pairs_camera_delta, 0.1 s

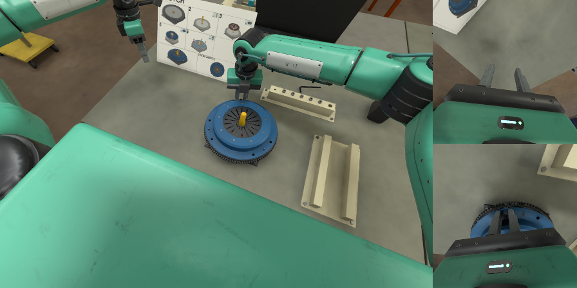R 92 -168 671, 1 47 88, 100 5 -4, 17. L -256 -322 637, 0 49 87, 33 82 -46, 46. Base. Camera 1398, 0 -47 -88

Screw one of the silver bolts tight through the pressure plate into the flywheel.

R: position x=-2 y=+0 z=-1 rotation rx=-0.1 ry=-2.7 rz=-3.1 grip=-2 | L: position x=-1 y=+0 z=+0 | base forward=+0 left=+0 turn_left=+0.0
